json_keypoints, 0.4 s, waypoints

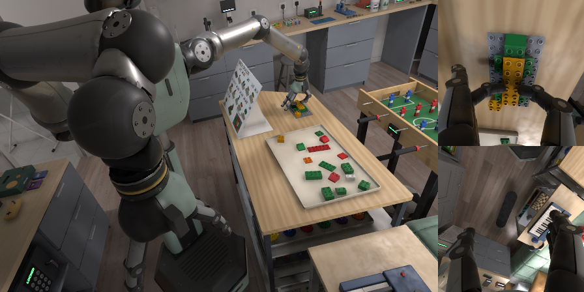R 631 -263 1284, 0 0 -100, 0 100 0, 126, tips 0 -75 145, 23 74 147, 0 74 147, -23 74 147. L 122 821 837, -4 -4 -100, 56 83 -6, 17, tips 0 19 129, 23 -85 142, 0 -16 131, -23 -83 144. Base. Camera 870 -324 1631, -65 47 -60, 68 71 -17
{"right": {"points": [631.2, -263.0, 1404.0, 631.4, -336.1, 1284.0, 631.3, -190.0, 1284.0], "thumb": [0.0, -75.3, 145.1], "index": [23.0, 73.6, 146.7], "middle": [0.0, 73.6, 146.7], "ring": [-23.0, 73.6, 146.7]}, "left": {"points": [126.7, 825.8, 956.6, 132.7, 836.2, 835.8, 111.8, 805.5, 837.8], "thumb": [0.0, 19.2, 128.8], "index": [23.0, -85.0, 142.5], "middle": [0.0, -15.6, 130.7], "ring": [-23.0, -83.0, 143.7]}, "base": [0.0, 0.0, 0.000]}

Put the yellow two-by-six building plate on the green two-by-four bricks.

{"right": {"points": [631.0, -263.7, 1403.9, 631.3, -336.7, 1283.9, 631.3, -190.6, 1283.9]}, "left": {"points": [126.7, 825.3, 941.4, 128.3, 829.4, 821.0, 115.9, 811.1, 822.2], "thumb": [0.0, 14.1, 127.6], "index": [23.0, -88.7, 140.1], "middle": [0.0, -5.8, 125.8], "ring": [-23.0, -87.7, 139.7]}}
